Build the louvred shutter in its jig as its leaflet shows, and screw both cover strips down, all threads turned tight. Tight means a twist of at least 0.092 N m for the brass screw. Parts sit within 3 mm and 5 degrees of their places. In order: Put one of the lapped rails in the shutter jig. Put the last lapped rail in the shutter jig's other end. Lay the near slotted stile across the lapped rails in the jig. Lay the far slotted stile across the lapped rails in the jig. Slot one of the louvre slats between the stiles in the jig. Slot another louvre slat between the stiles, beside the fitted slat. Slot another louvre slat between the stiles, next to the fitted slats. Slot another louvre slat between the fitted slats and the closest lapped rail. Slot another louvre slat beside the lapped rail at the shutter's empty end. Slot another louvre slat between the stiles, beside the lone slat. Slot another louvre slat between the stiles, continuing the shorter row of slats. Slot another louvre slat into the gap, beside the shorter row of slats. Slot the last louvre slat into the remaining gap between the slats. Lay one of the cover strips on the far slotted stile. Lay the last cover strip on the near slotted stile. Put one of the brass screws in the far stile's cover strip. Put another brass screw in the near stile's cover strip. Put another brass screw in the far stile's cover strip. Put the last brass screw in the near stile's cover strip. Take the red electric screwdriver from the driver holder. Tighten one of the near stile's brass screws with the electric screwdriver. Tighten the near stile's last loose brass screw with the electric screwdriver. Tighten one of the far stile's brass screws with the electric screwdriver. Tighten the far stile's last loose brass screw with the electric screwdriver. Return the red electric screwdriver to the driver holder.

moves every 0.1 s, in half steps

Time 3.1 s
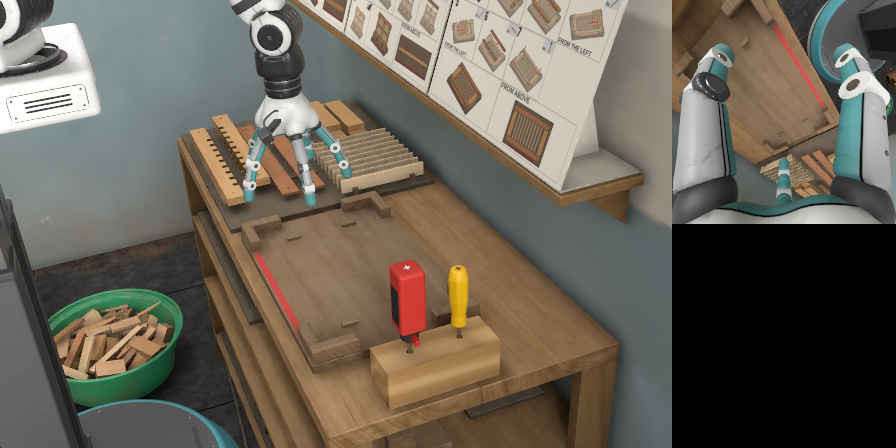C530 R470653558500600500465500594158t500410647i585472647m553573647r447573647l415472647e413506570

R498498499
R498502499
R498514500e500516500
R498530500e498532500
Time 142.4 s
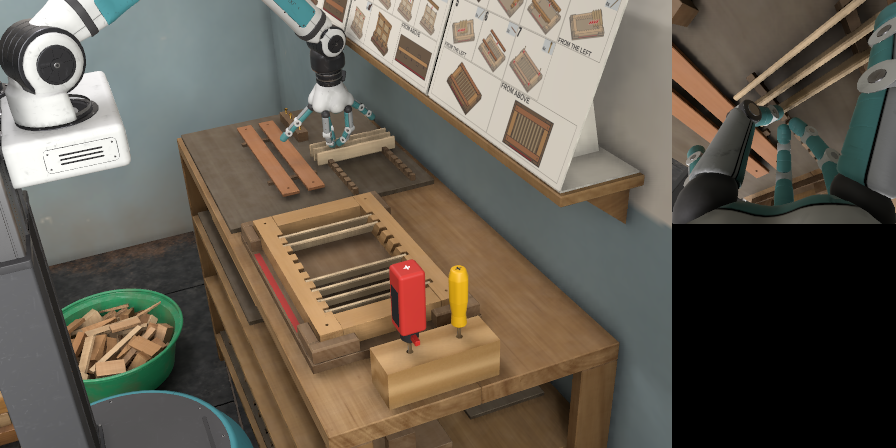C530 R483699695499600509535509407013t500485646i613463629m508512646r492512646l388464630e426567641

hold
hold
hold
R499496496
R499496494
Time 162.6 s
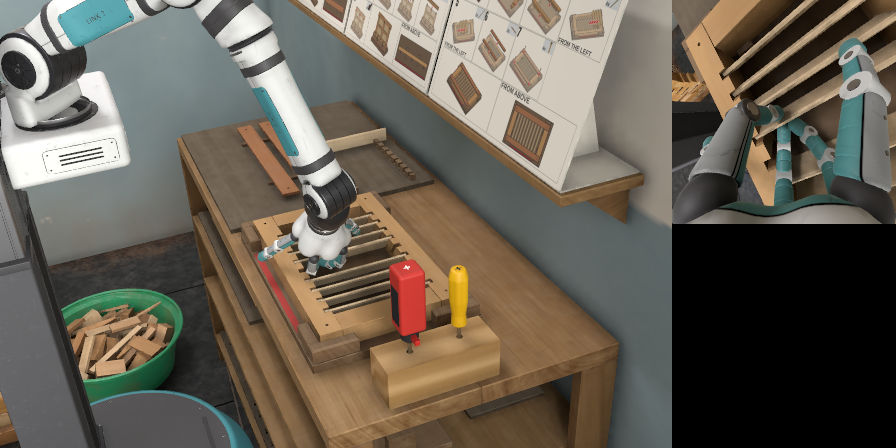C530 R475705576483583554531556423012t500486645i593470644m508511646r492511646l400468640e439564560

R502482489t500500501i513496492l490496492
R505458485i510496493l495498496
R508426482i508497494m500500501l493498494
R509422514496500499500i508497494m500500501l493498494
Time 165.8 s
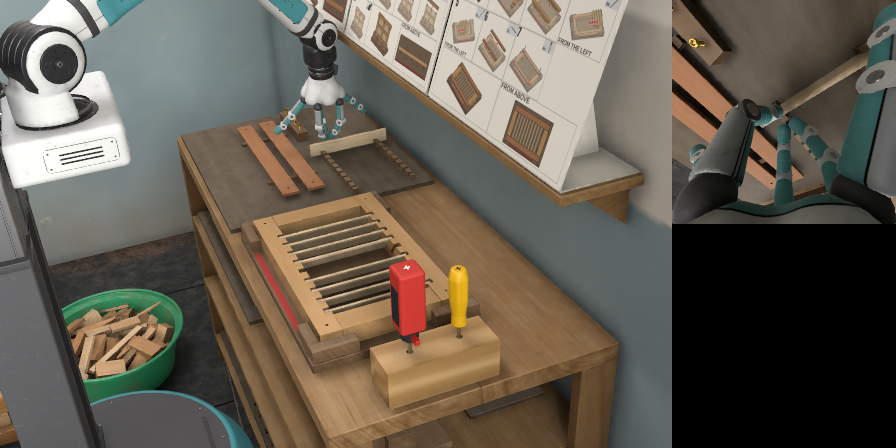C530 R478700708499600509535509407014t500485646i612463629m509512647r491512647l389464631e423571647

R500520498
R500526498
R500524498
R500518498
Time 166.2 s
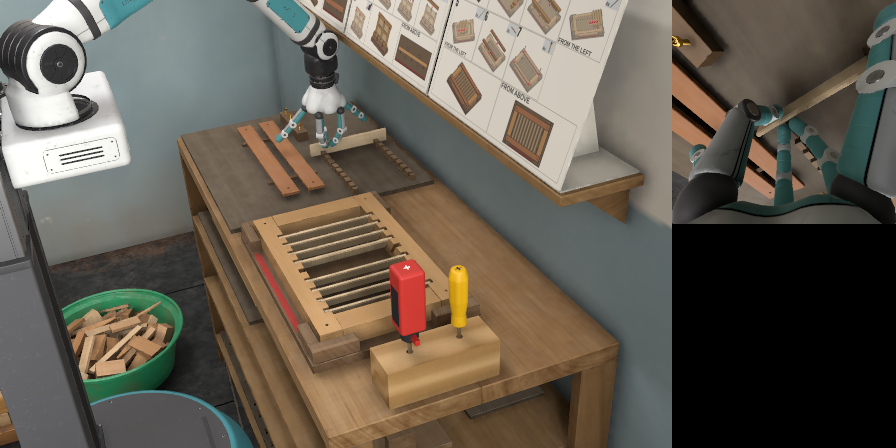C530 R478705708498600509535509407014t500485646i612463629m509512647r491512647l389464631e424575648

R500508498
hold
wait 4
R499498496
hold
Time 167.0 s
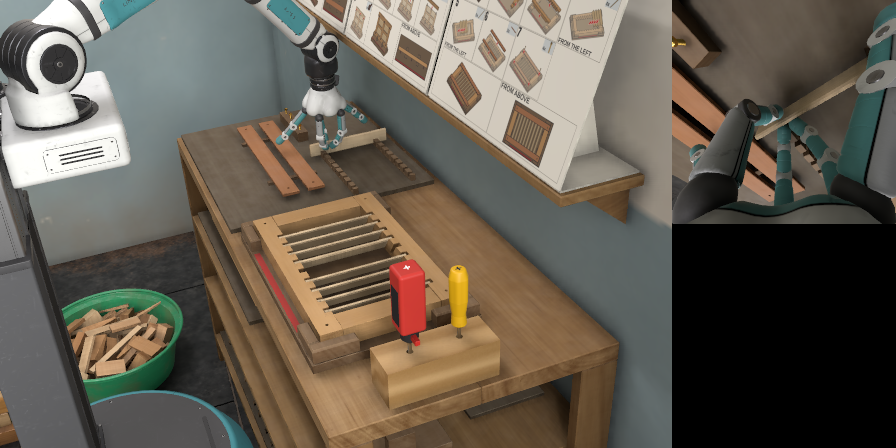C530 R478706708499600509535509407014t500485646i612463629m509512647r491512647l389464631e425576648

R499496496
hold
hold
R500498498t500501500m499498500r501498500l498499498
Rt500505500m497496500r503496500
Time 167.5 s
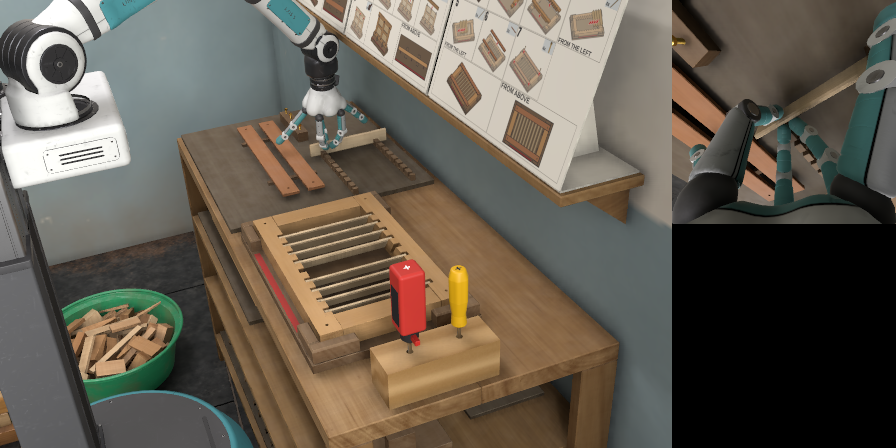C530 R478706708499600509535509407013t500485646i612463629m508511647r492512647l389464631e425576648

hold
Rt500505500m496495500r503495500
Rt500499500m497497500r504495500
Rt500505497m496495496r504495497
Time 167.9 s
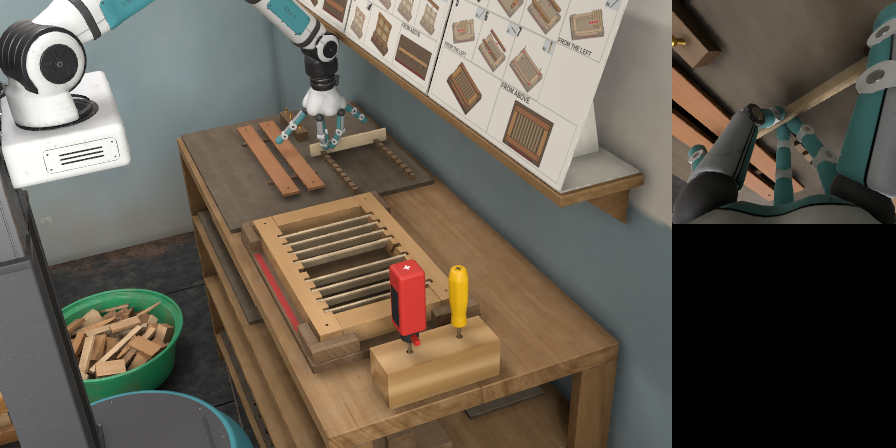C530 R478706708499600509535509407007t500487647i612463629m507508648r493508648l388464630e425576648

Rt500517489i496501504m490487489r510487489l501500501
Rt500527480i494502505m484480481r515481481l504501504
R500496498t500529478m483478479r516479479l507502506
R500484498i494502505r516479480l507502506
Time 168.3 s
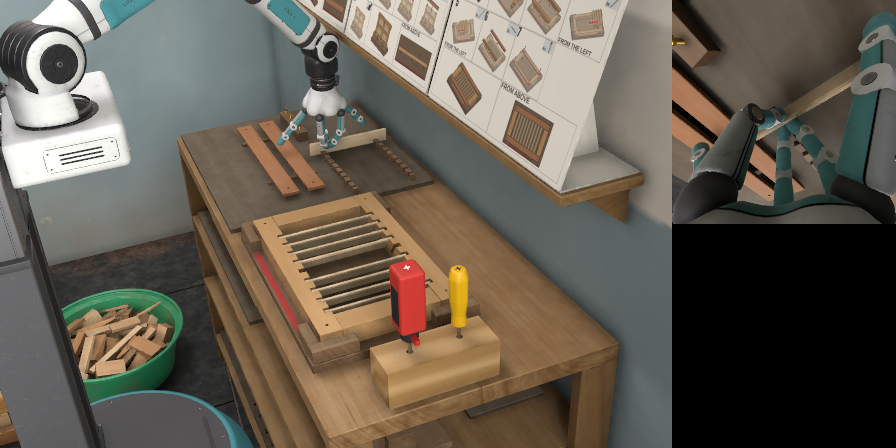C530 R478706708499600509535509407002t500490645i607465634m506507646r494507646l393465634e425576648

R497468497t500527479i494502505l506502505
R498444492i494502504l506502504
R498426482502500500500i494502504
R499434445504500501500i494502504l503501502
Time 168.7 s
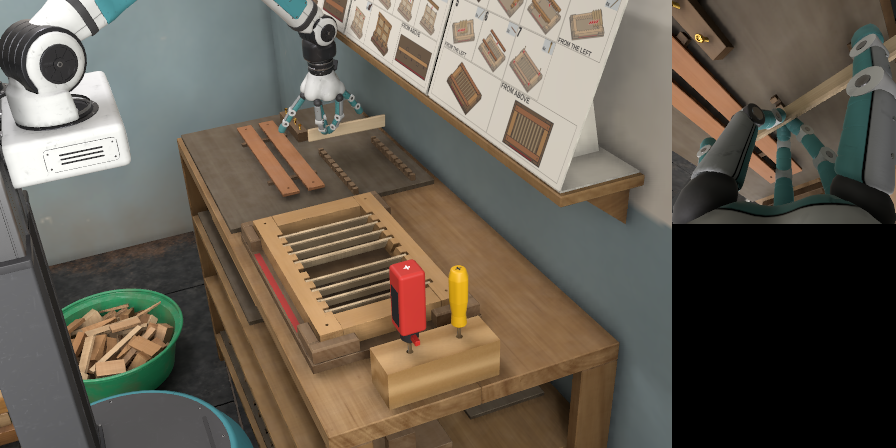C530 R478694705499599510535510407002t500490645i600467639m506507646r495507646l400467640e423567645

R500456403509500504500i493502504l505502503
R502478378511500504500l506502504
R503490370511500504500i495502503l505502503
R502498368511500504500i495502502l504501502
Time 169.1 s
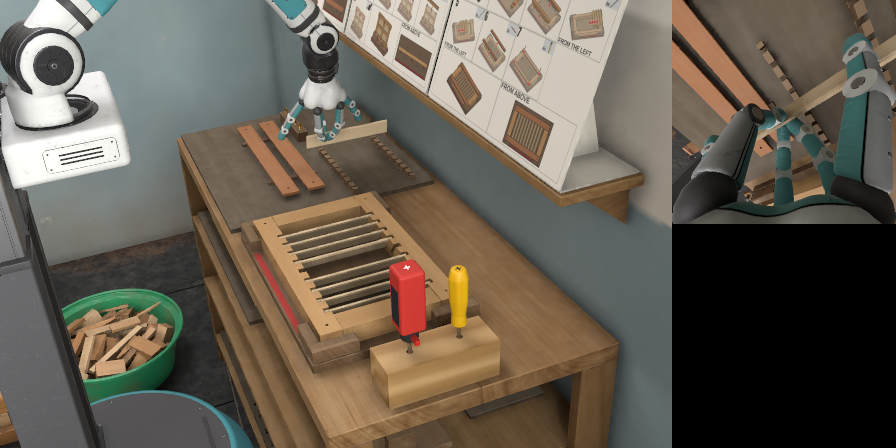C530 R479690680497598518534518408002t500490645i593469643m506507646r495507646l405469643e424554631

R502498368512500506500
R502498368510500506500
R502496368509500504500i498500501r515480481l502501501
R500498369511500504500
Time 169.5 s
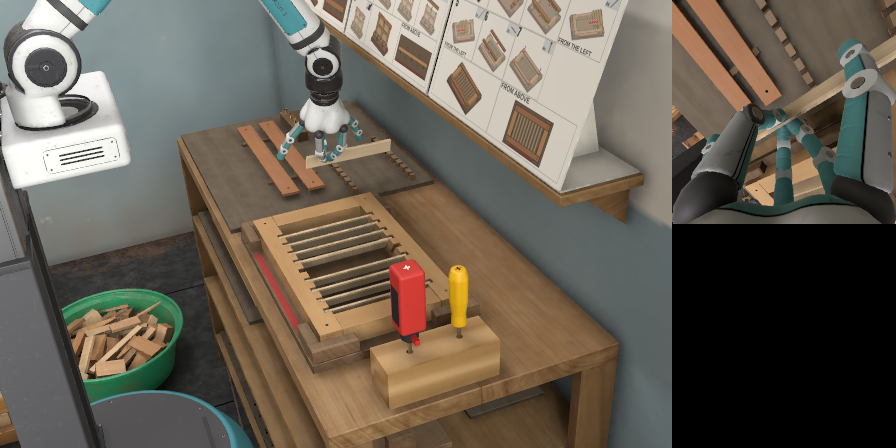C530 R479690652494596526533527410002t500490645i589471645m506507646r495507646l408470644e428547616

R500498369511500504500
R502498368511500504500l502501501
R503496370511500504500
R503498370511500504500
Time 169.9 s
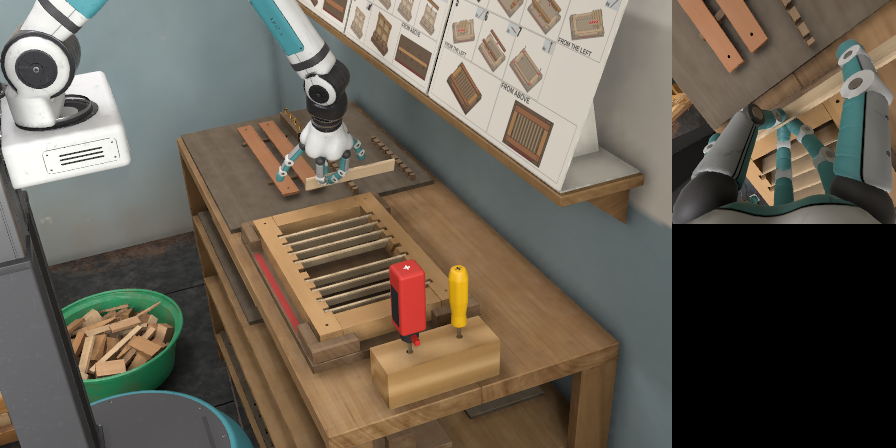C530 R480689625491593535533536413002t500490645i589471645m506507646r494507646l409471645e431545599

R502498368511498504500
R502498368509500504500
R501498370509500504500
R501498370511500504500
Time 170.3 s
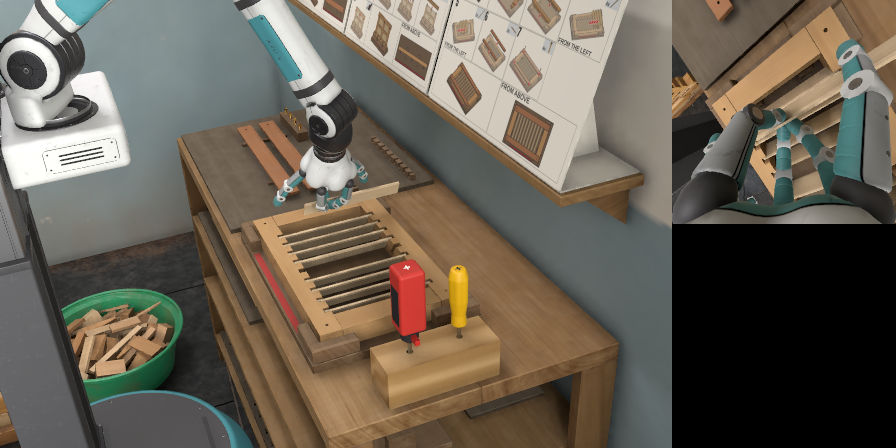C530 R481689598489590543532544416002t500490645i589471645m506507646r494507646l410471645e432547581

R503498370511500504500
R503498370511500504500
R499502373509500504500
R498514385509500504500
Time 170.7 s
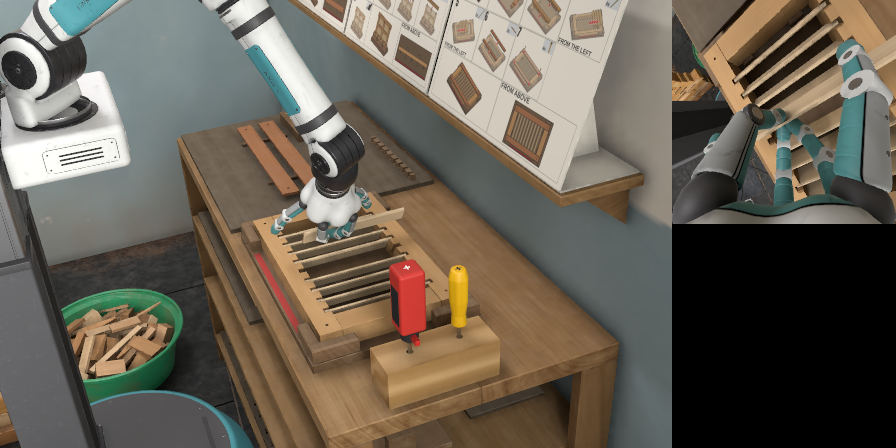C530 R481689570486585550530552420002t500491645i589471645m506507646r494507646l410471645e433553563

R495526407509500504500
R493532450
R491528490502500500500
R494516508
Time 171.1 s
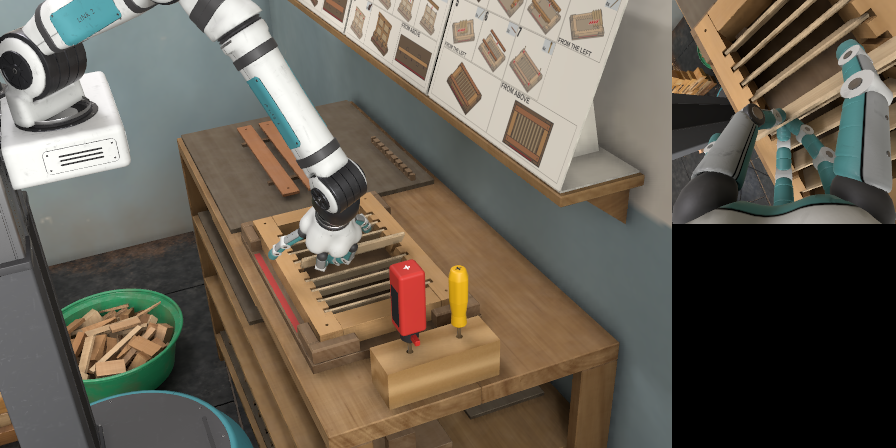C530 R480696562485583554529556422002t500491645i589471645m506507646r494507646l410471645e435561554

hold
hold
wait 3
R497498503
hold
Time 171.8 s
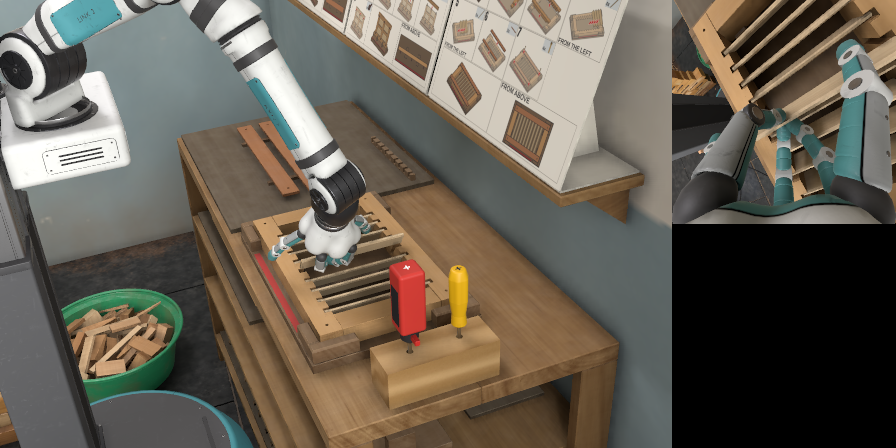C530 R480696562485583553530555422002t500491645i589471645m506507646r494507646l410471645e435561554

Rt500526480m483478479r516480482l501500500
R499498502
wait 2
R498504500502500501500
R499508502507500503500
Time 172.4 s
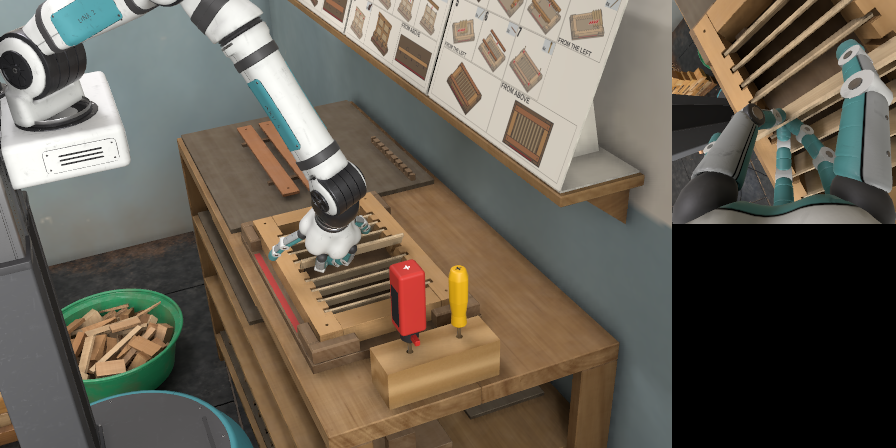C530 R480697562485582554529557423002t500491645i589471645m506507646r494507646l411471645e435562554

R497510505
R496510507
R493514512
R493516514
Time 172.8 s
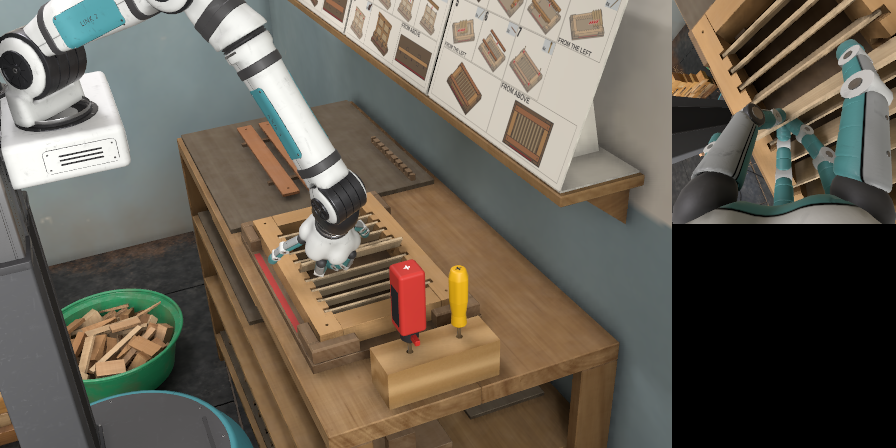C530 R479700564484581556529558424002t500491645i589471645m506507646r494507646l411471645e436565554

R494514512
R496508507
R497504503
hold
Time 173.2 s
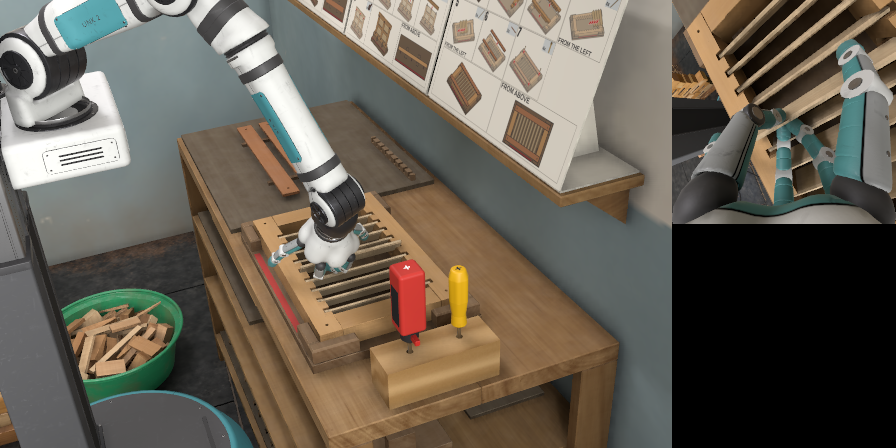C530 R479702565484581556529558424002t500491645i589471645m506507646r494507646l411471645e437566554

R498498500
hold
Rt500520486m486482485r512485487
Rt500507496m495494496r504495496
Rt500499500m500501500r500501500
hold
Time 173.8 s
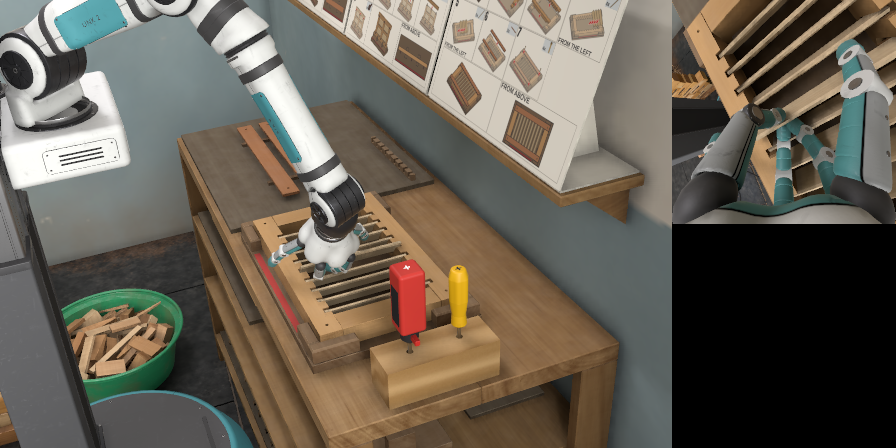C530 R479702565484581556529558424005t500489646i589471645m506508647r493508647l411471645e437566554

Rt500499499m500500499r500500499
Rt500500499m500500499r500500499
Rt500498499m501501499r499501499
hold
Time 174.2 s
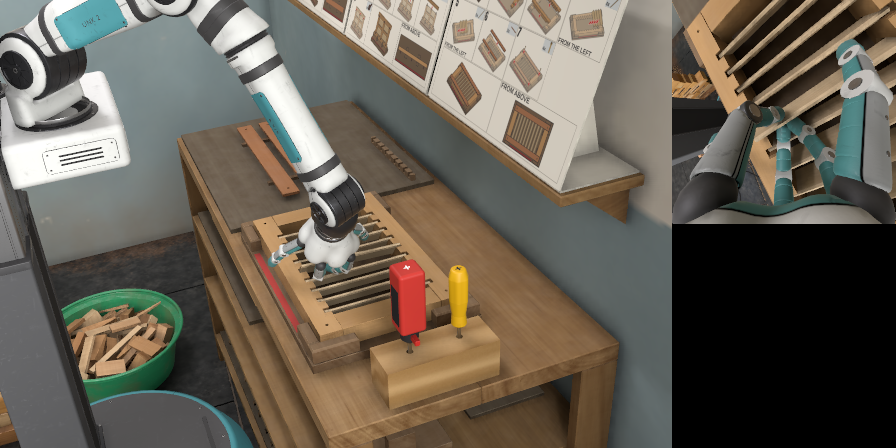C530 R479702565484581556529558424009t500487645i589471645m507510647r493509647l411471645e437566554

R498496500
R501488494i502500499r500501500l498499499
R503476487t500500501i510497495m501502500r499502500l490497495
R507452478i516495491l485495491
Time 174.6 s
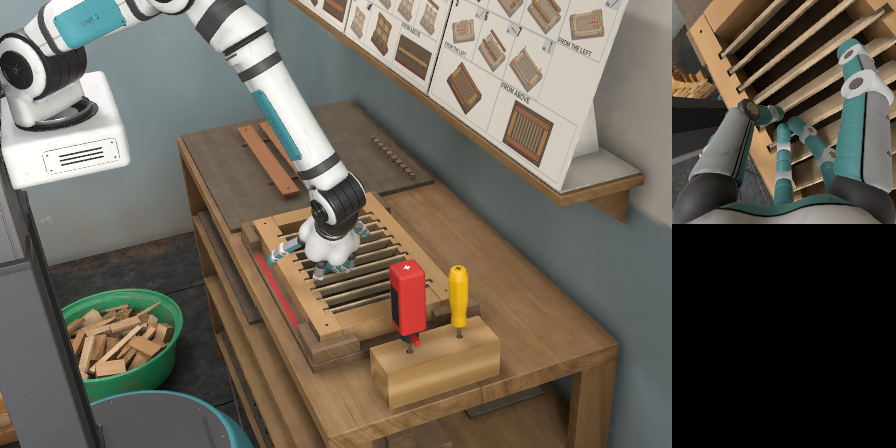C530 R479699564484581556529558424011t500486645i591470644m508510646r492510646l408470644e436565554

R508432473t500499501i516495490l485495490
R505434478i513496491l488496491
R501452487i510497492l490497492
R501474496
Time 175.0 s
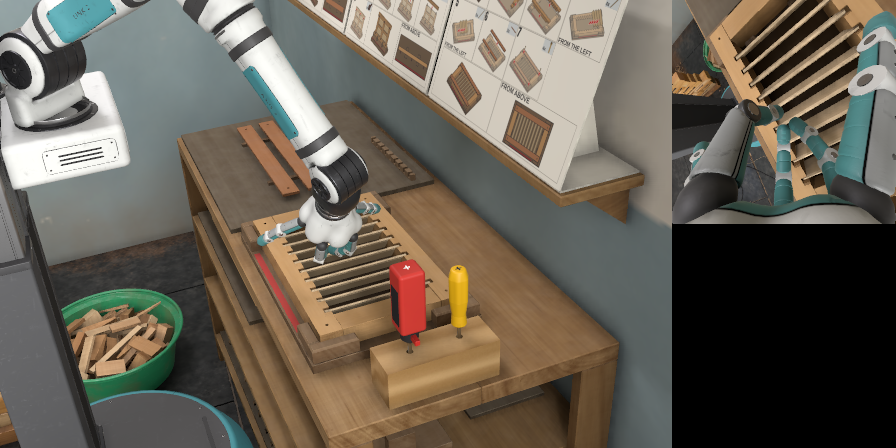C530 R481687559485582556529558424013t500485646i609465633m509512646r491512646l392465633e432558554

Rl495498496
Ri502500498
Ri501500499
R497498503t500497500m502502500r499502500
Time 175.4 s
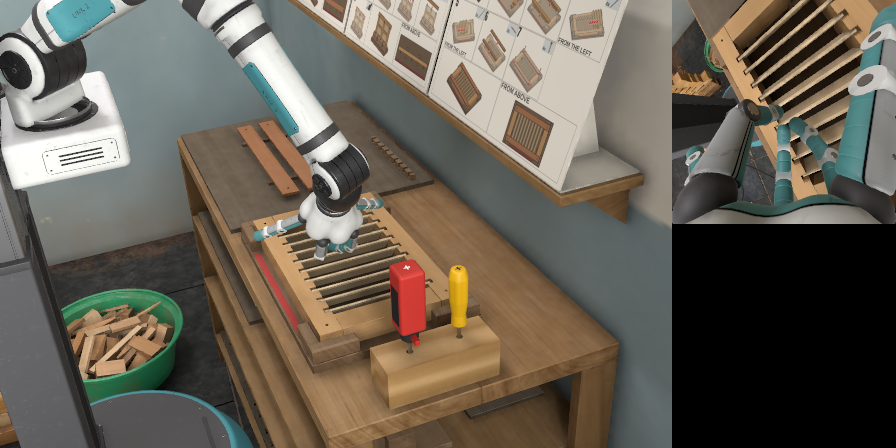C530 R481686559484581556529558424014t500485646i611464631m509512646r491512646l387463629e432557554

R496500517498496500500t500494500i503499497m504505500r497505500
R493500539496488499500t500491500i503499497m505508500r495508500
R488500571493478497500t500489501m506509501r493509501
R481500597488472494500t500489501m507510501r493510501
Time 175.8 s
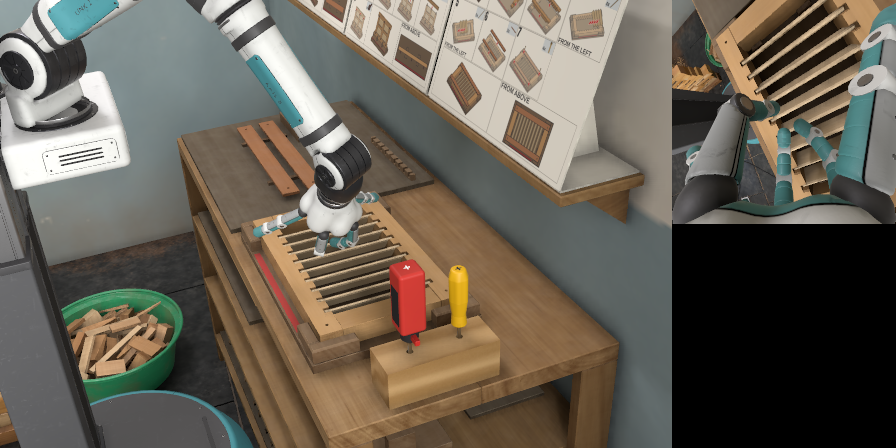C530 R480687567480583552536556425030t500476646i612464630m513518646r487518646l387463629e433555559

R478502616486468493500t500489500m507510500r493510500
R477502622488464493500r495507500
R478502624488462493500
R478502624490464492500t500498500m502502500
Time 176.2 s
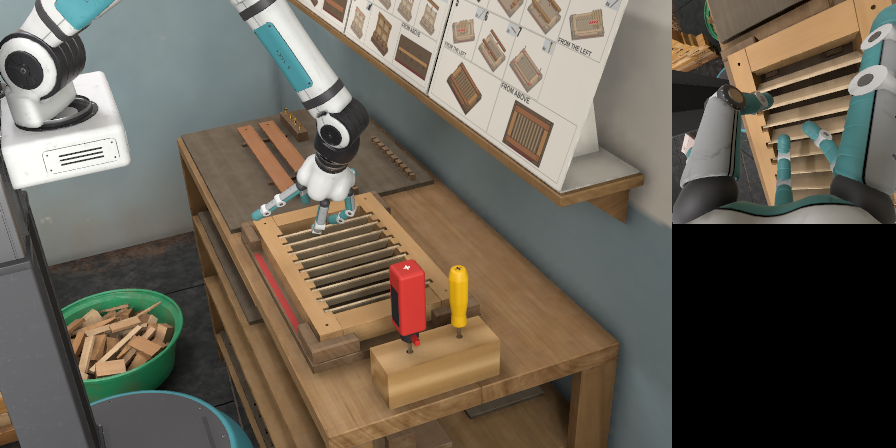C530 R475688592473589538557546432052t500466646i612464630m520527646r480527646l387463629e434549577

R478502624489464490500r499501500
R477504622489464490500
R478504624491464490500
R477504622493464489500
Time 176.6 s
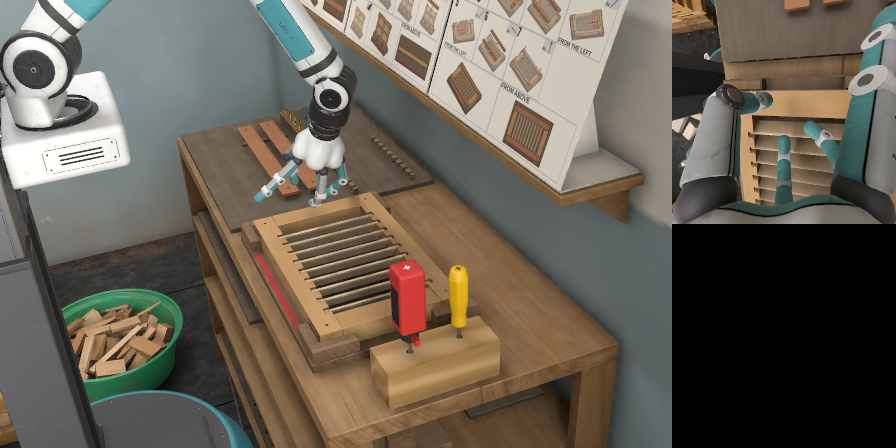C530 R471689618471593523576537447054t500465647i612464630m521528646r480528646l387463629e432546597

R477502622493464487500
R477502622493464487500
R477502622495464487500
R477504622497464486500
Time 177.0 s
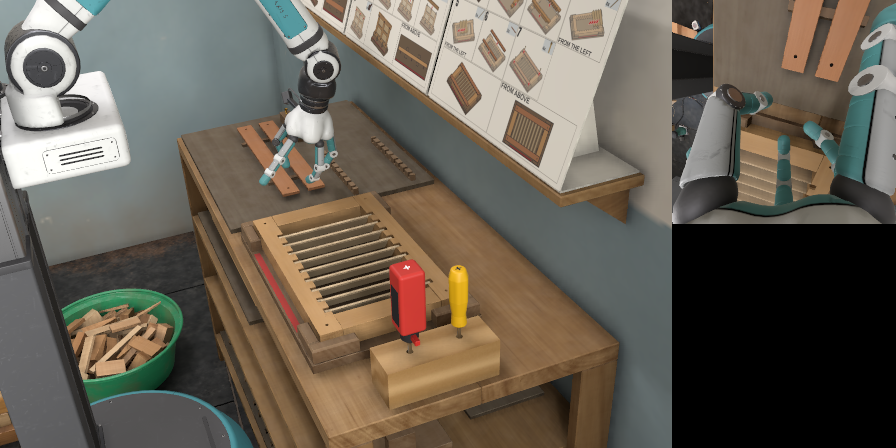C530 R466690644475596510591526468054t500465647i612464630m521528646r479528646l387463629e427546615

R477504620497464486500
R477504620497464486500
R477502620499464486500
R477502620501464485500
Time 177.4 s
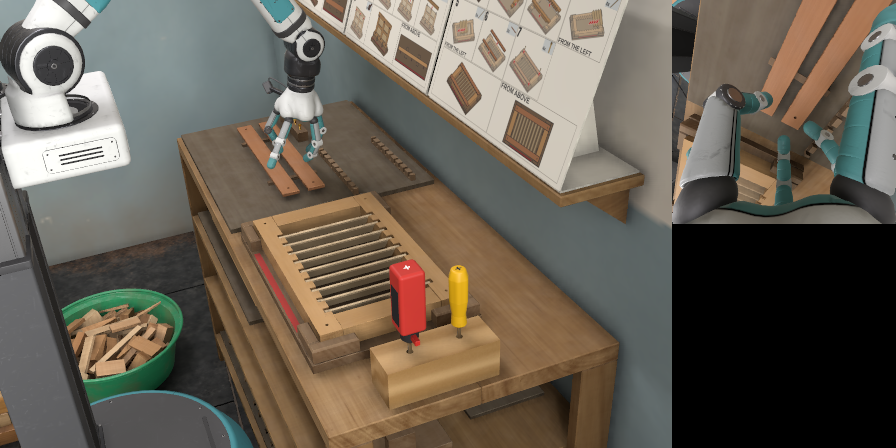C530 R461691671484599501598516493054t500465647i612464630m521528646r479528646l387463629e421550631

R477504620501462485500
R477504620501462485500
R476506618503464487500
R479514612505466486500
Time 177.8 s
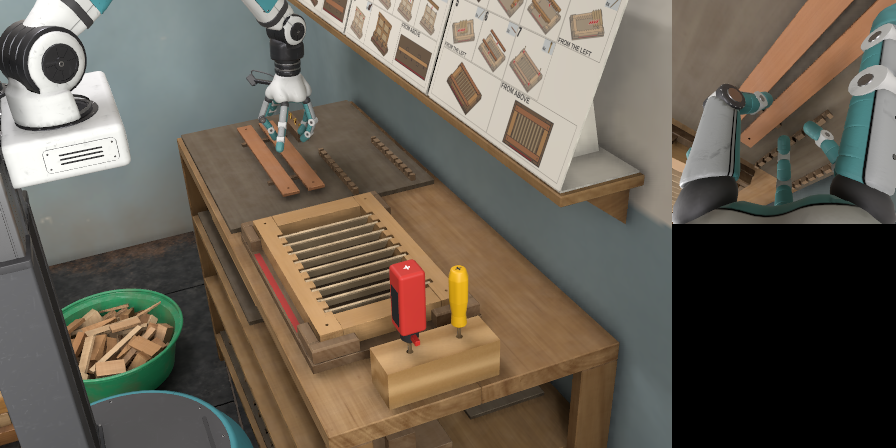C530 R457693697494600498598506520054t500465647i612464630m521528646r479528646l387463629e414556645

R483534586504474489500
R487554558503482493500
R494550528503490495500
R497534507
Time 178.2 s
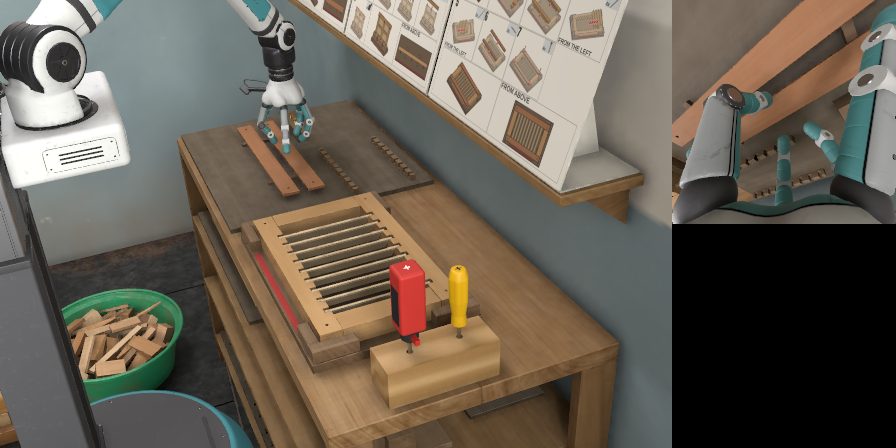C530 R455703711500600499594500535054t500465647i612464630m521528646r479528646l387463629e412566653

R500514498
hold
hold
hold
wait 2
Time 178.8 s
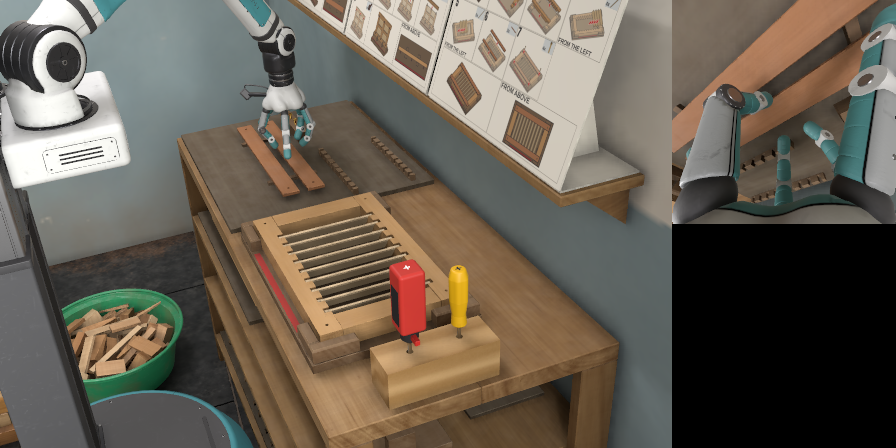C530 R455705711500600500594500535054t500465647i612464630m521528646r479528646l387463629e413568654

R499498494
hold
hold
hold
R500504498
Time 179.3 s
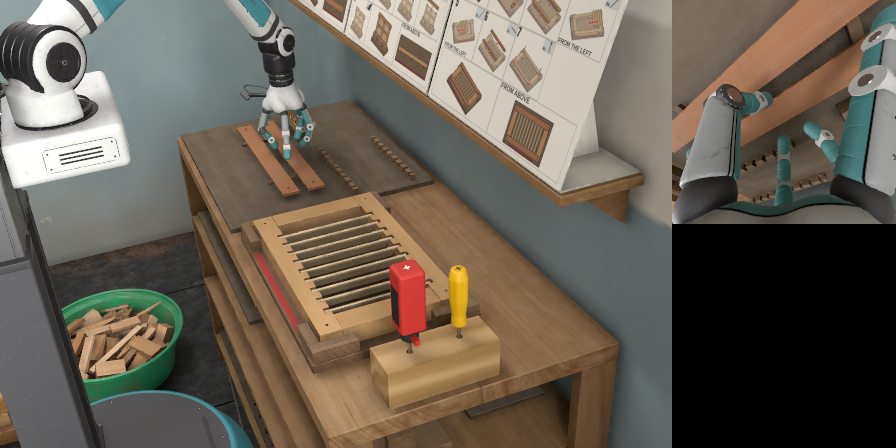C530 R455705711500600500594500535054t500465647i612464630m521528646r479528646l387463629e413568654

R500514500
R500522500
R500526498
R500516498
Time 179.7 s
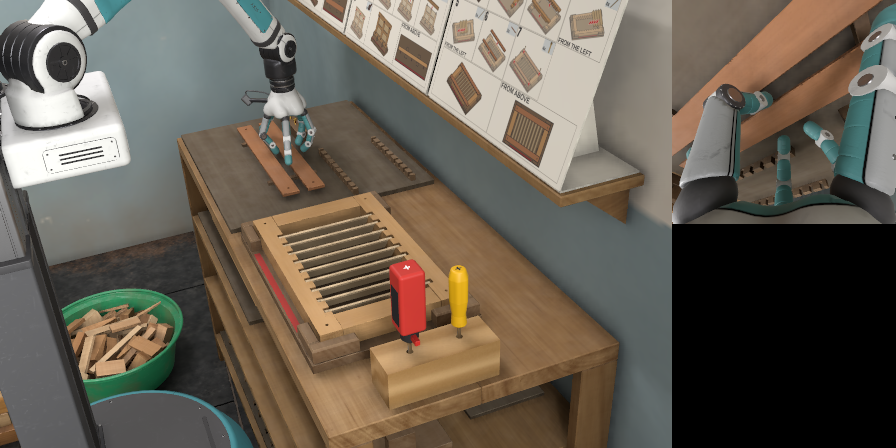C530 R455709711500600500594500535054t500465647i612464630m521528646r479528646l387463629e414571655

hold
R504496501
R511496502
hold
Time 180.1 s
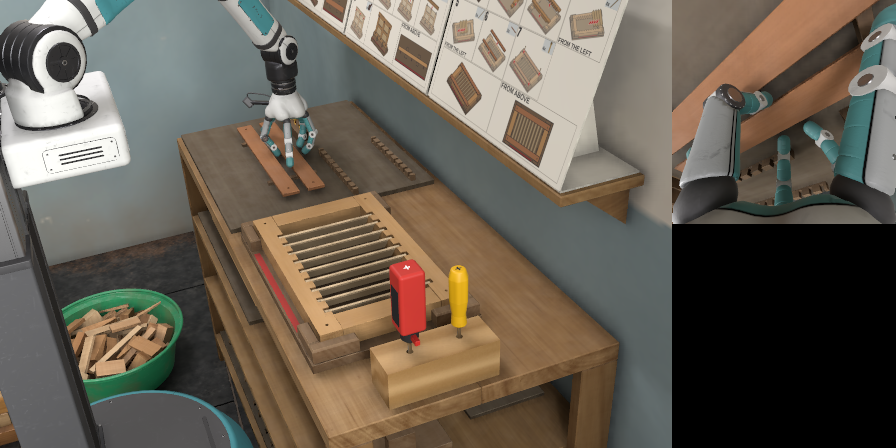C530 R456710711500600500594500535054t500465647i612464630m521528646r479528646l387463629e414572655

R501498498
R495500497
R493500496
hold
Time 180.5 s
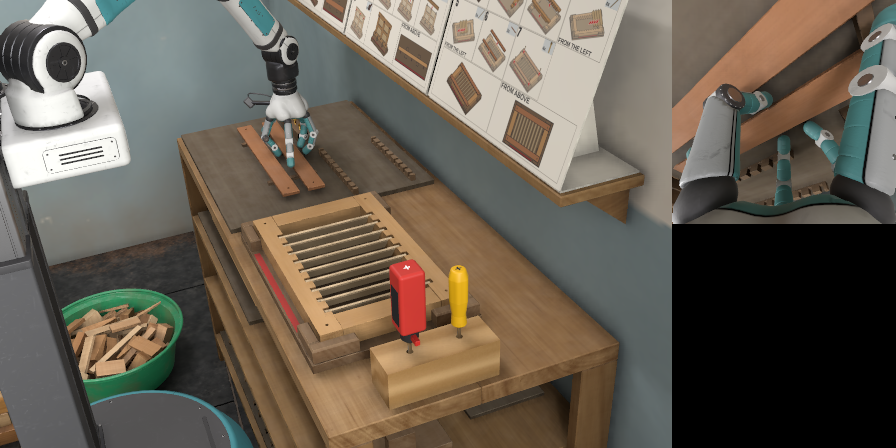C530 R456710711500600500594500535054t500465647i612464630m521528646r479528646l387463629e414572655

hold
R498498499
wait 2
R500498498
Rt500503500i501499499m498498500r502497500
Rt500507500m496495500r504495500
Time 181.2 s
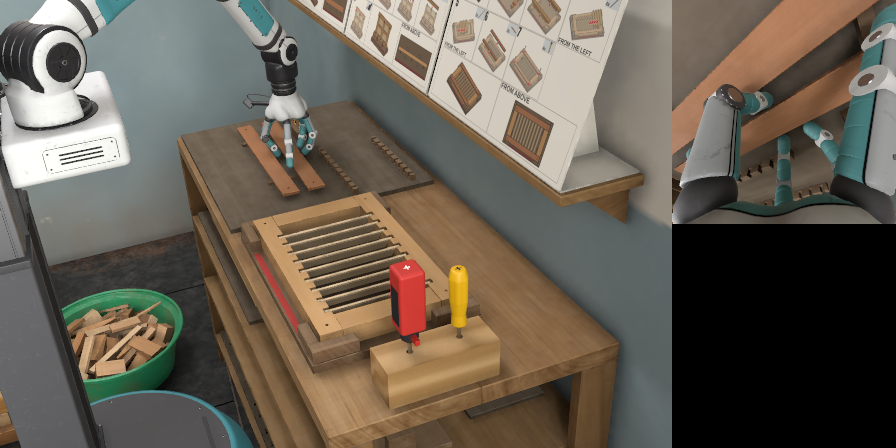C530 R455710711500600500594500535052t500466647i612464630m520527646r480527646l387463629e414572655

Rt500510500m494492500r506492500
Rt500505500i501500499m497496500r503496500
Rt500499500m501500500r503496500
Rt500512495i499501501m495492496r505492496l501501501
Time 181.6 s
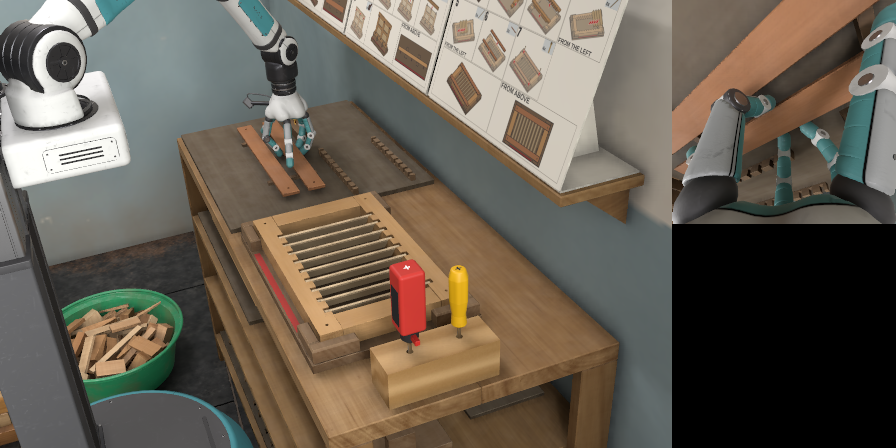C530 R455710711500600500594500535043t500470647i612464630m518524647r484523647l387463629e414572655

Rt500522488i497501503m489484491r511485491l504502504
Rt500530483i494502505m485479487r514480487l507502506
R500490498t500528484i493502506m487480488
R500478498i493502505m489479488r510478487l506502505
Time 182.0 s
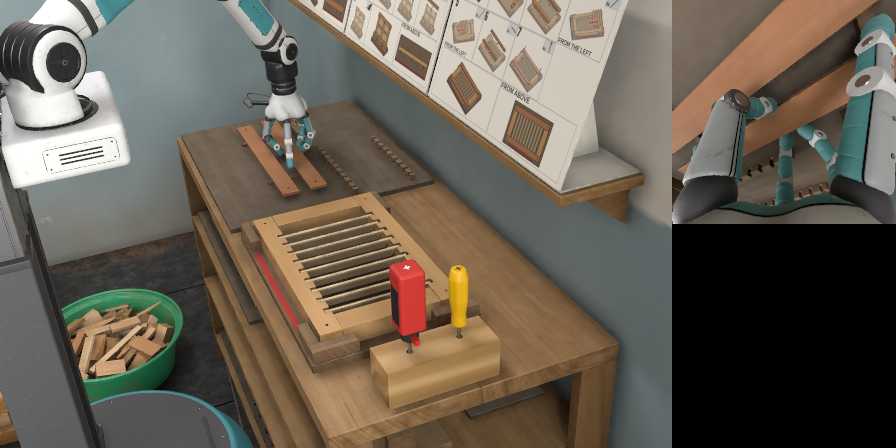C530 R456710711500600500594500535037t500473646i605466636m513523645r487523646l393465635e414572655

R499458496t500527484i494502505m491479488l506502505
R502436489m492479489r509478488l506502505
R513430468i495502504r508478488l506502504
R530442435i497501502l503501502
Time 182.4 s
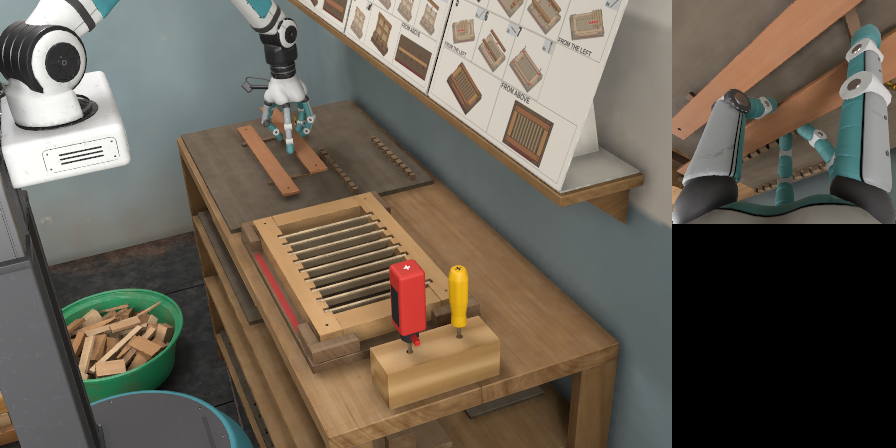C530 R457698707501600500594499535037t500473646i600468640m513522645r487522646l400468640e413563651

R542464406i499500500m492479489
R549480392m493478489r507478488l503501502
R552488387i499500500r507477488
R554490387i496501503
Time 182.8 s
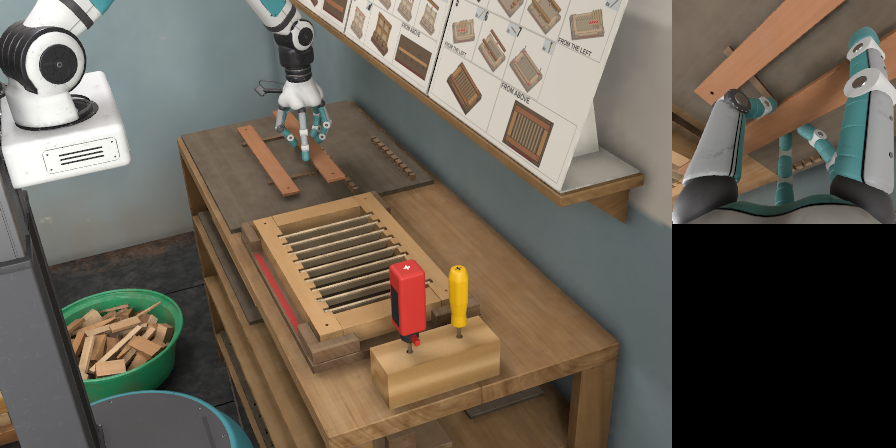C530 R468694684500600500594500535037t500473646i598468641m513522645r487522646l403468642e418555640

R552492387i494502503m494478489
R554492387i496501502r507477488
R553492385i500500499r506477488
R551490385i498501501
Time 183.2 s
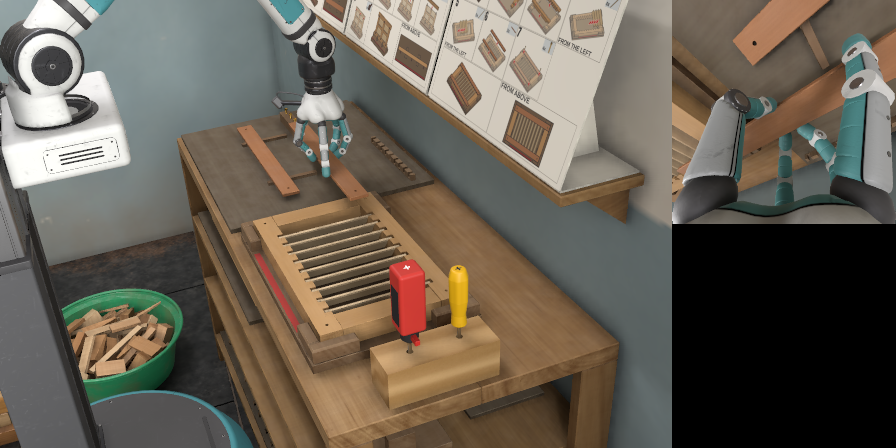C530 R480693660500600501594500535037t500473646i594469643m514522645r487522646l404469642e424551628

R552490387
R554492387i495502502m495477489r505476488
R554492387
R552492387
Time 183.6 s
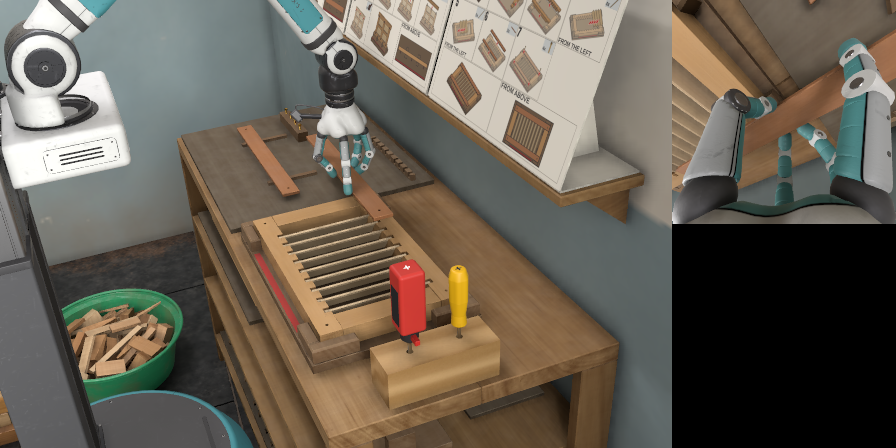C530 R491691637500600501594500535037t500472646i590471645m514522645r486522646l404468642e430550615

R552490387
R551492385m496477489
R553492385
R554492387
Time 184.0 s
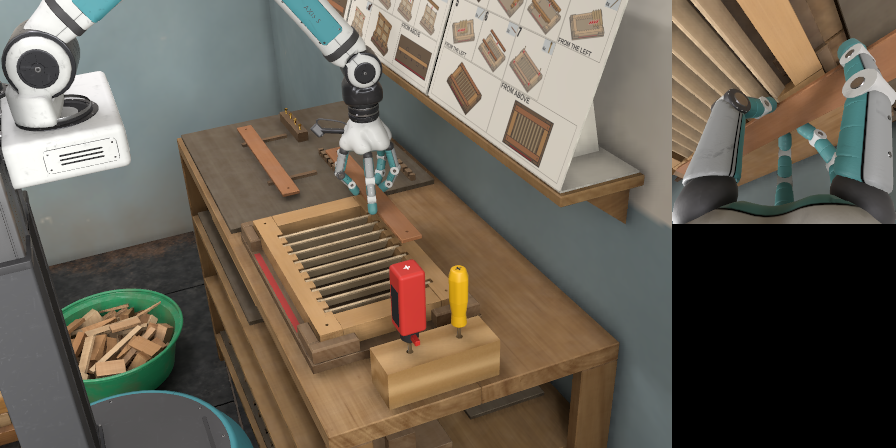C530 R503690613500600501594500535037t500472646i590471644m514522645r486522646l404468642e435551602

R552492387m497477489r504476488
R550494390
R545510403
R534536424
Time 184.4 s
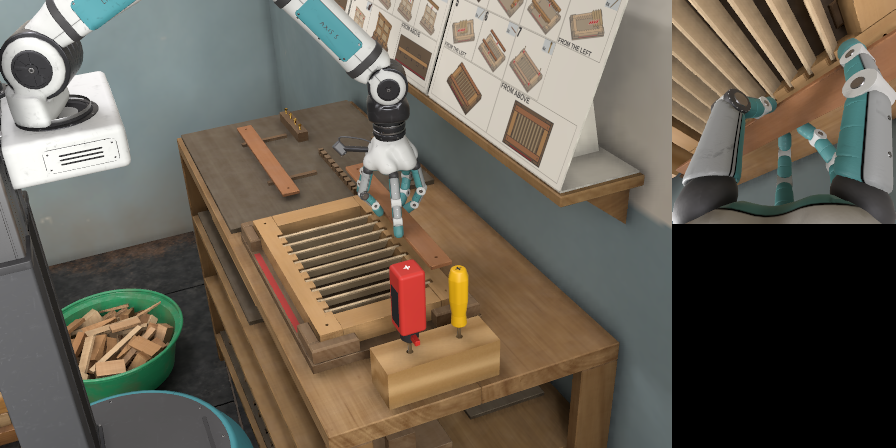C530 R513691591500600501594500535037t500472646i590470644m514522645r486521646l404468642e439556591

R520544454t500528483m498477490r503476488
R508536480
R501520496
R498508500
